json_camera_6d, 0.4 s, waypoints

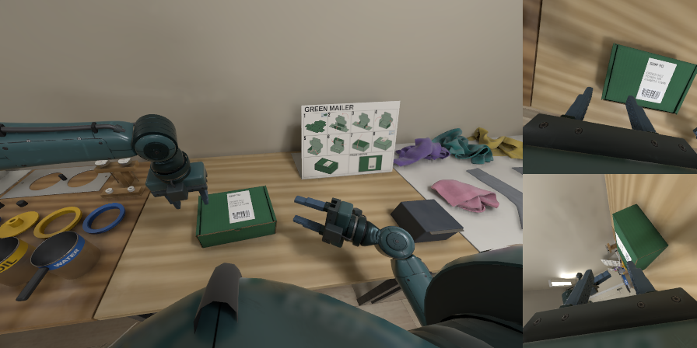R 101 98 469, -85 -23 47, 5 85 52, 59. L -181 71 453, -3 63 78, 98 -14 15, 60. Base. Head -10 43. Camera 535, 0 -73 -68
{"right": {"position": [0.101, 0.098, 0.469], "rotation": [0.519, -0.466, 0.716, 0.052, 0.854, 0.518], "gripper": 0.059}, "left": {"position": [-0.181, 0.071, 0.453], "rotation": [-0.200, -0.766, 0.612, 0.979, -0.138, 0.147], "gripper": 0.060}, "base": [0.000, 0.000, 0.000], "head": [-0.176, 0.750]}

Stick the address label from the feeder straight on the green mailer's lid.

{"right": {"position": [0.101, 0.098, 0.469], "rotation": [0.528, -0.460, 0.713, 0.049, 0.856, 0.515], "gripper": 0.059}, "left": {"position": [-0.208, 0.069, 0.444], "rotation": [-0.200, -0.764, 0.613, 0.979, -0.135, 0.151], "gripper": 0.060}, "base": [0.000, 0.000, 0.000], "head": [-0.173, 0.749]}
